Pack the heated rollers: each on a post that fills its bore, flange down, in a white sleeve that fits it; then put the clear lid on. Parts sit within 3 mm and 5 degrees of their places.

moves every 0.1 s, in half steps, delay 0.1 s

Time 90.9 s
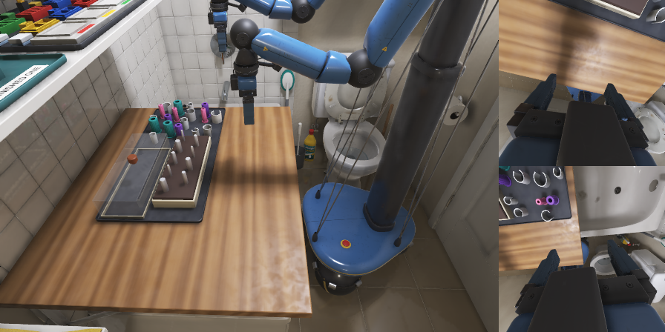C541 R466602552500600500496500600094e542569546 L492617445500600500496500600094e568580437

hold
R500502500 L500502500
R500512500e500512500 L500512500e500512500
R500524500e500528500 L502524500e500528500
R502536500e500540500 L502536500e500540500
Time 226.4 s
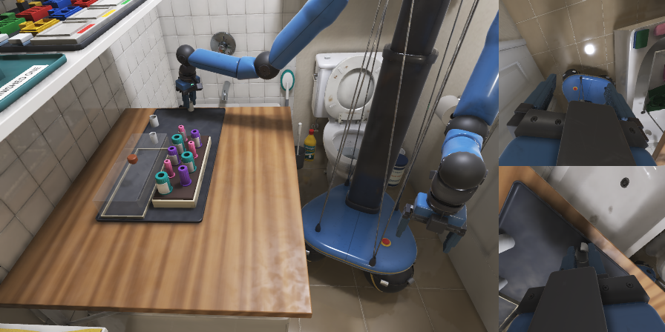C541 R424657539487598512566500575025e509606510 L598658357500600500411500545094e643621419

R501412468500476500500
R500430458500470500500
R499452451500466498500
R500472449500464498500
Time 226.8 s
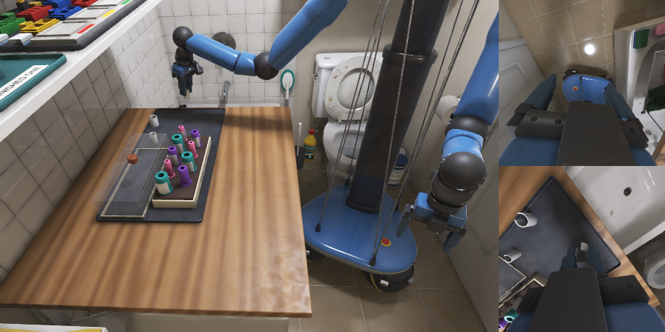C541 R424640531484598509550500586025e508605509 L598658357500600500411500545094e642621419

R500482449498462500500
R502490450498462500500
R503492452500464500500
R502494450500464500500
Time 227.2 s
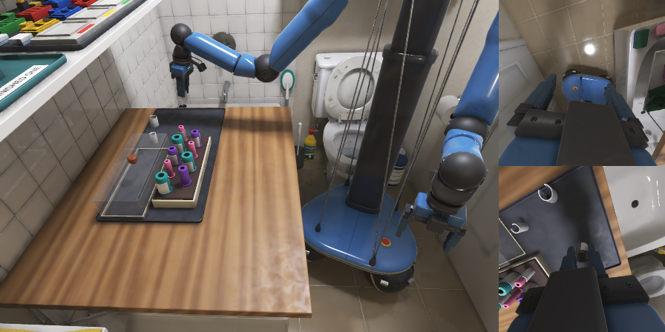C541 R424637520483598504524500597025e508606505 L598658357500600500411500545094e642621419

R502494450500464500500
R502496450500464500500
R502496450500464500500
R502496450500462500500
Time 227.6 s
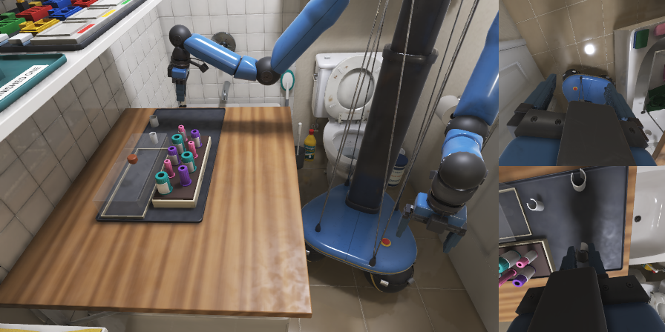C541 R425635509482598500496500600025e509607501 L598658357500600500411500545094e642621419

R501494452498462500500
R502494450498464500500
R502494450500464500500
R502494450500464500500
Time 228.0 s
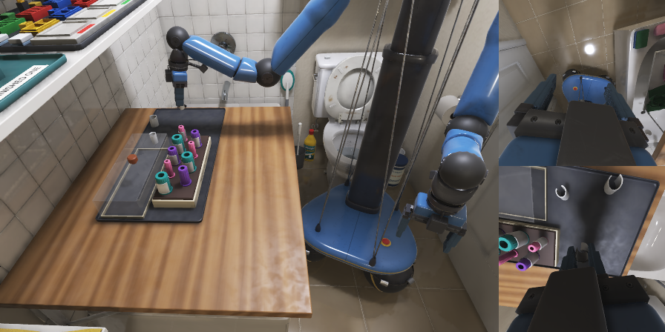C541 R425634498483598494468500595025e509607498 L598658357500600500411500545094e642621419

R503494452500464500500
R504496450500464500500
R502494450500464500500
R502494450500464500500
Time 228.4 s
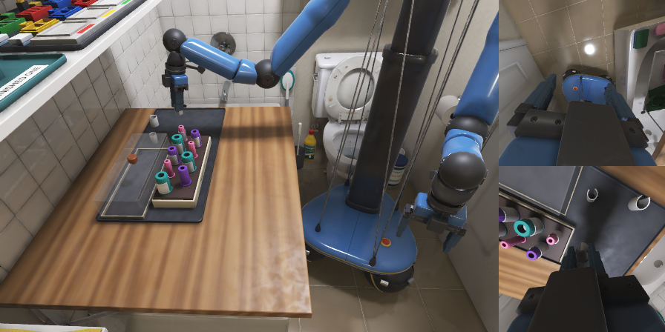C541 R425634487485598490443500582025e508607494 L598658357500600500411500545094e642621419

R503496452500464500500
R503496452500462500500
R504494450498462500500
R504494450498464500500
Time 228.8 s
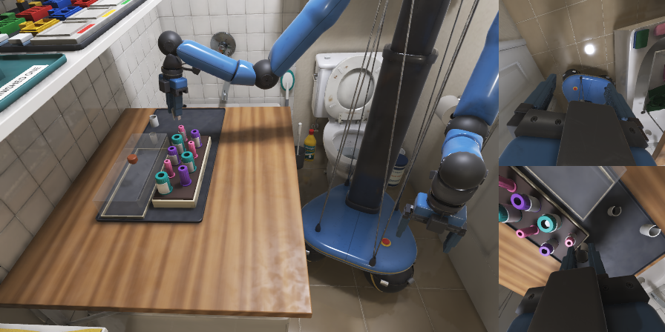C541 R426632476489598487422500562025e506605490 L598658357500600500411500545094e642621419

R503494452500464500500
R501494452500464500500
R504496450500464500500
R503494452500464500500
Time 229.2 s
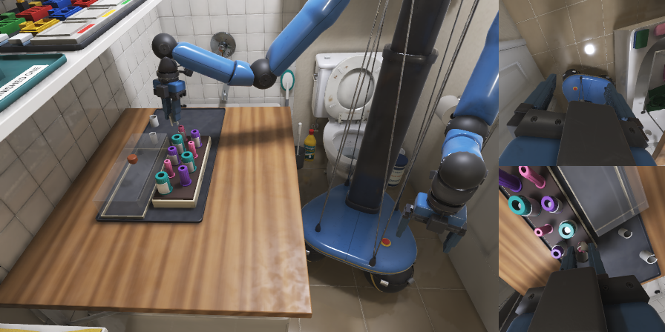C541 R426632465493598484408500539025e504603486 L598658357500600500411500545094e642621419

R503494452500462500500
R503494452500464500500
R504494450500464500500
R503494452500464500500
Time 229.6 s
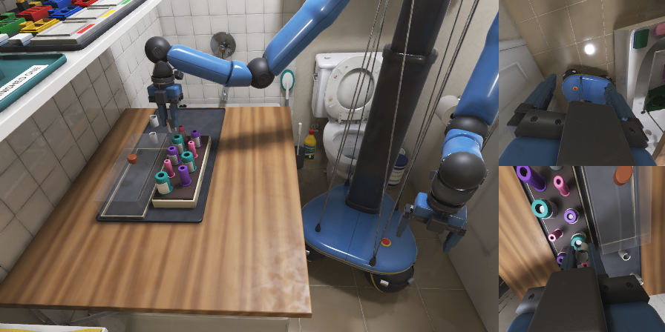C541 R427630454498599483401500511025e502600481 L598658357500600500411500545094e642621419

R503496452500464500500
R503494452500464500500
R503494452498464500500
R503494452498464502500
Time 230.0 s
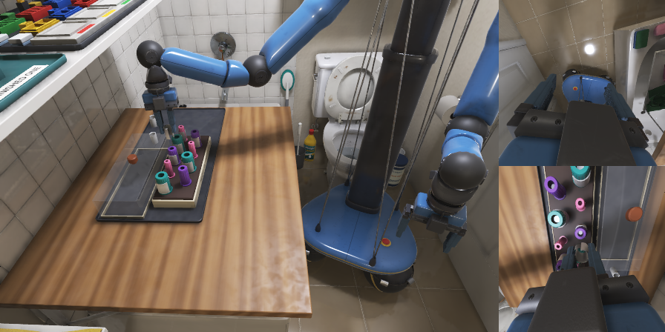C541 R427629443503599483401500483025e499596475 L598658357500600500411500545094e642621419

R503494454500464502500
R503494452500462500500
R503496452500462500500
R503500452500464500500
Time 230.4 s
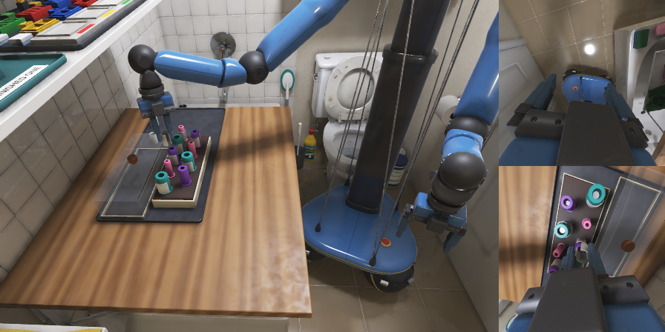C541 R428628432508598484410500456025e497590469 L598658357500600500411500545094e642621419

R503506456500466500500
R503514464500472500500
R502520474500480500500
R500516486500490502500
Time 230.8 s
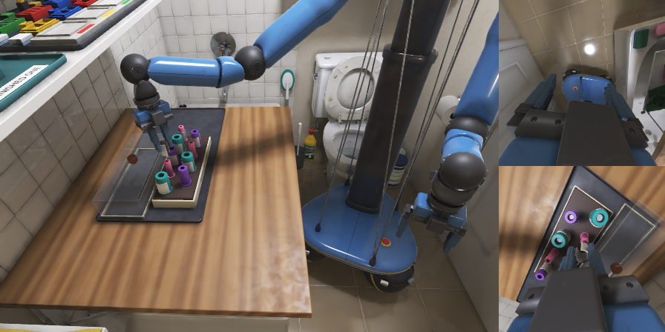C541 R428631423511598487423500436025e494584463 L598658357500600500411500545094e642621419

R500510498
R500504502500500500500
hold
hold
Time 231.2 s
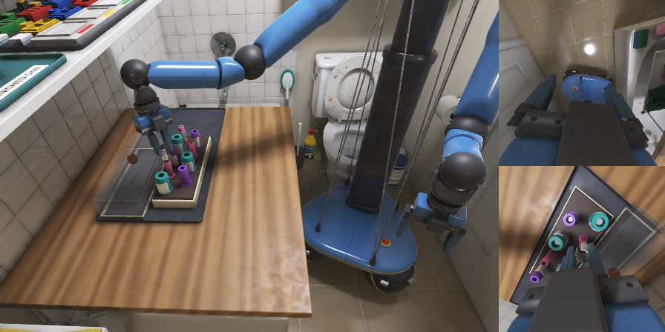C541 R428633422511599487425500433025e494583462 L598658357500600500411500545094e642621419

R502500500
hold
R500500500500498500500
R500504500500488500500
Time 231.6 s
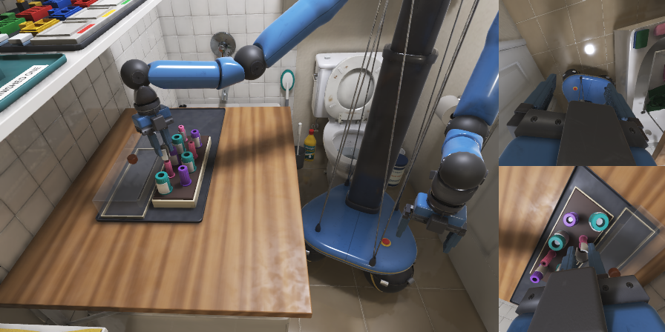C541 R428633422511599487425500433025e494583462 L598658357500600500411500545094e642621419

R500510502500480500500
R498512500500476500500
R498512500500476500500
R500520500500484500500
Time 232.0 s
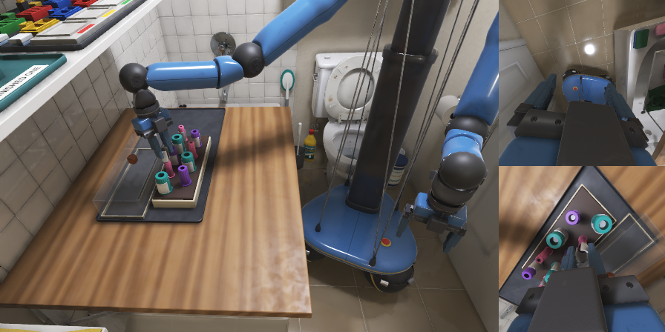C541 R428635422513599489436500423025e493581462 L598658357500600500411500545094e642621419

R500532500
R500546500
R500558500
R500552500
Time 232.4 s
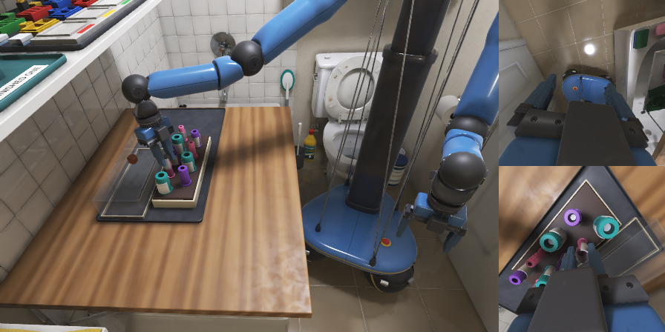C541 R428644422514598490440500420025e493580461 L598658357500600500411500545094e642621419

R500538500500500500510
R500520500
R500508500
hold
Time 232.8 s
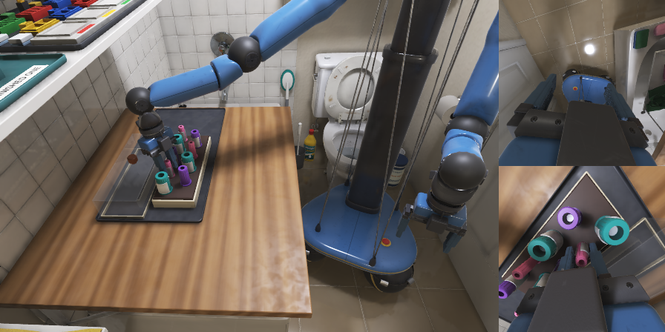C541 R428651422514598490440501420036e491577461 L598658357500600500411500545094e642621419

hold
hold
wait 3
R500464500
R499432504500502500500
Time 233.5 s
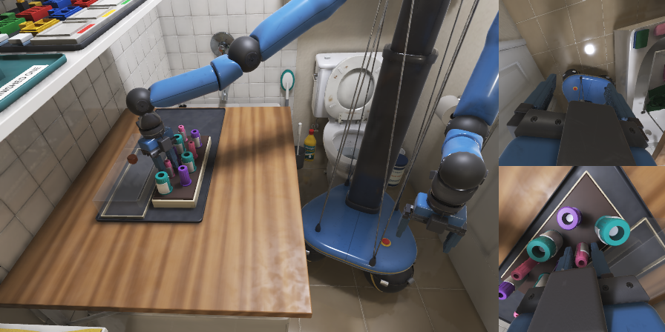C541 R428651422514598490440500420035e491576460 L598658357500600500411500545094e642621419

R496428514498514500500
R490442525496526497511
R485464534496532497500
R484488536499536496500
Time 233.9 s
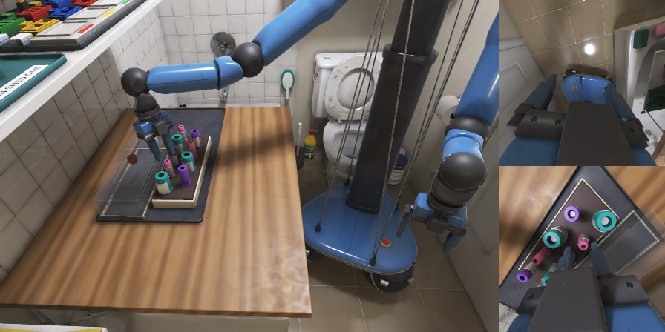C541 R427637425513598487432499427035e493582464 L598658357500600500411500545094e642621419

R484500536497538495500
R482502536496536497500
R482504538496536497500
R484504536496536499500
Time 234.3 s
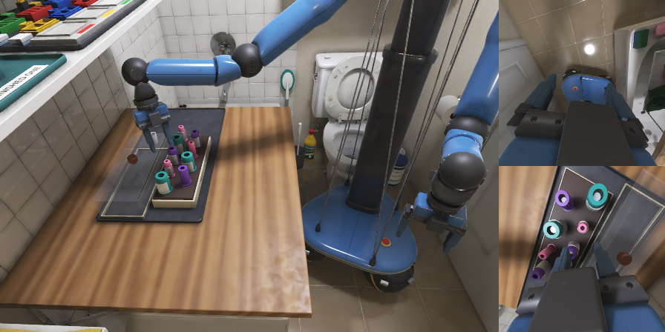C541 R423636433511598482415500448046e492584470 L598658357500600500411500545094e642621419

R484502536496536499500
R482504536496536499500
R482504536496538499500
R482504538496538499500
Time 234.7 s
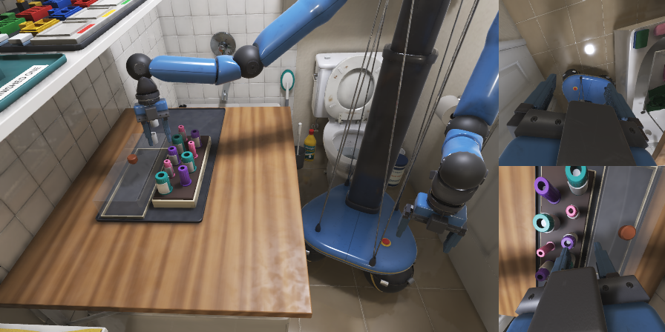C541 R420637441506597476403500474046e493588475 L598658357500600500411500545094e642621419

R482504538496536499500
R482502538496536499500
R482502536496536499500
R482504538496536501500
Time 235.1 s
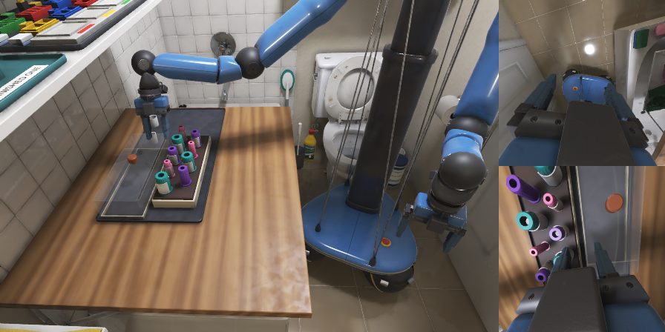C541 R416638449499596472400500502046e494591481 L598658357500600500411500545094e642621419

R480504537496536501500
R480502537496538501500
R482502538496536501500
R482504540496536501500
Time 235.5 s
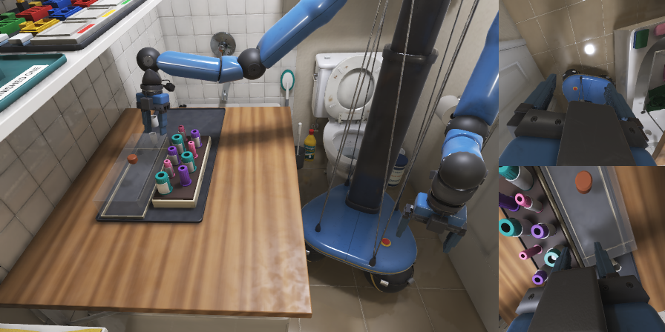C541 R411639457490595470405500530046e496594485 L598658357500600500411500545094e642621419

R480504537496536501500
R482504540496536501500
R482502540497538504500
R482502540497538504500
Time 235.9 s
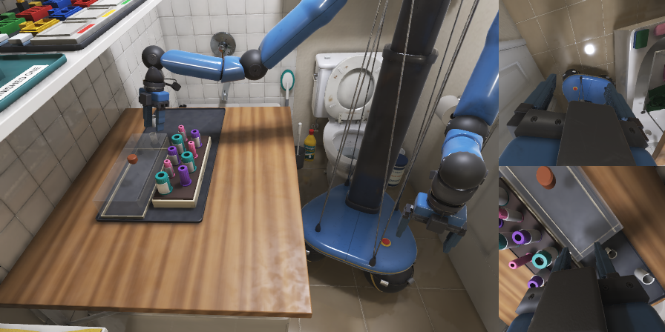C541 R407640466481594471417500555046e497596489 L598658357500600500411500545094e642621419

R482502540497536504500
R482504540497536504500
R482504540497536504500
R481504542497536504500
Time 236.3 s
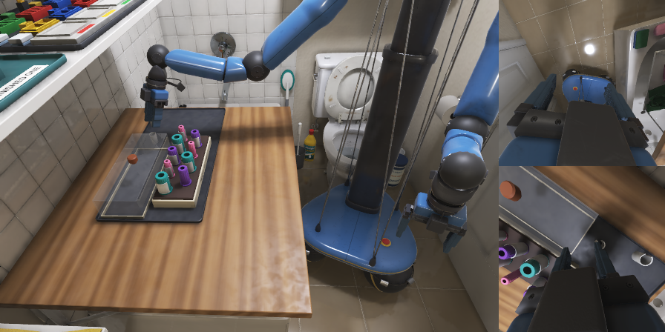C541 R403641475471593476436500577046e499598492 L598658357500600500411500545094e642621419

R482502540497536504500
R482502540499538504500
R481504542499538504500
R481504542499536504500
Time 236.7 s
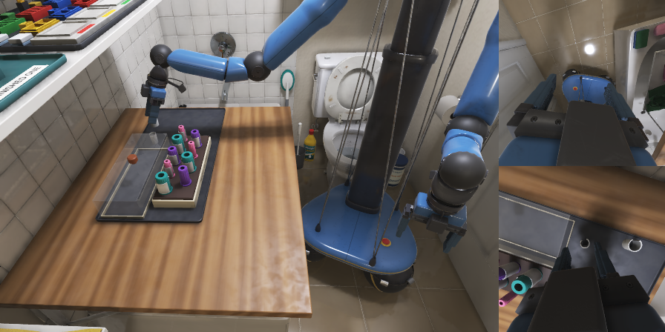C541 R399641484463591484460500592046e500599494 L598658357500600500411500545094e642621419

R483502542499536504500
R483502542499536504500
R483504542499536504500
R483504542499536506500
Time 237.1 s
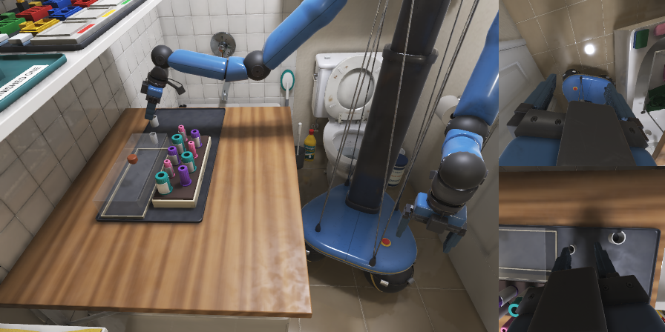C541 R395642493457590495487500599046e500599495 L598658357500600500411500545094e642621419

R483502542501538506500
R483502542501538504500
R483502542501536504500
R485504544501536504500
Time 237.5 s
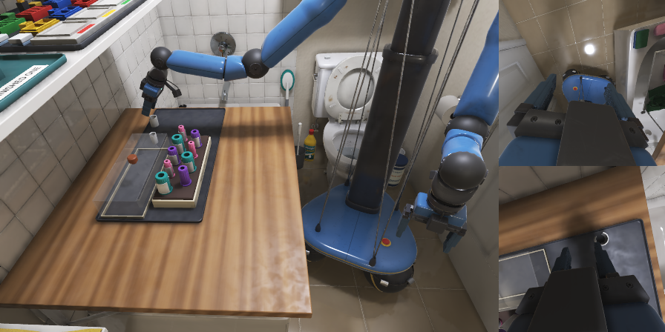C541 R391643503454589507516500599046e498597496 L598658357500600500411500545094e643621419

R485504544501536504500
R486508540501536504500
R489520531502528502500
R493528521502520502500
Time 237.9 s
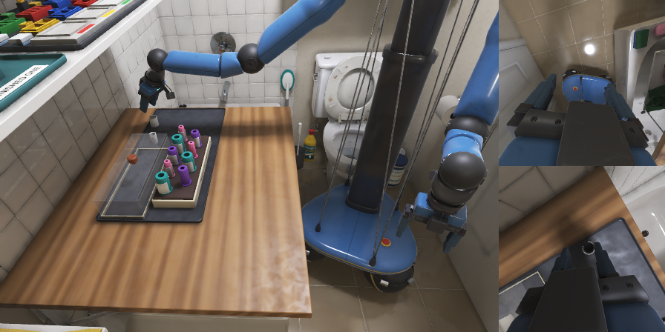C541 R388645512455587521543500590046e494593497 L598658357500600500411500545094e642621419

R496522512
R501514504
R502504500500500500500
hold
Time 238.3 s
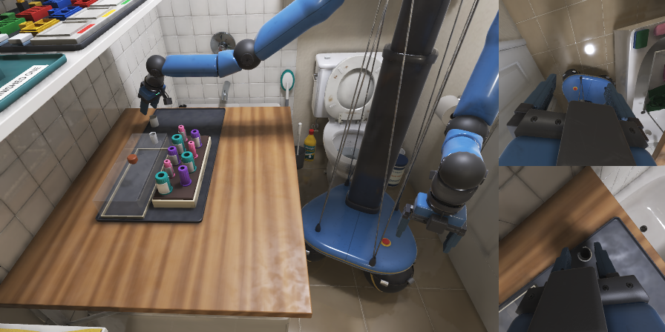C541 R387649515457586525550500586046e492590497 L598658357500600500411500545094e642621419

hold
hold
R500518500
R502536502
